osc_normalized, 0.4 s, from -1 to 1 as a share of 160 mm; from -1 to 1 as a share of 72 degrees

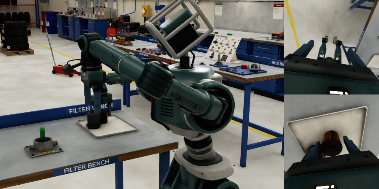R 148 -736 46, -1 0 -100, -98 -18 1, 74. L 411 72 345, 0 0 -100, 0 -100 0, 110. Base. Camera 729 1310 701, -36 -90 -25, -93 37 -1

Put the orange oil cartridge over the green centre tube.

[0.000, -0.001, -0.008, 0.000, 0.000, 0.000, 0.07, 0.000, 0.000, 0.000, 0.000, 0.000, 0.000, -1.00, 0.000, 0.000, 0.000]
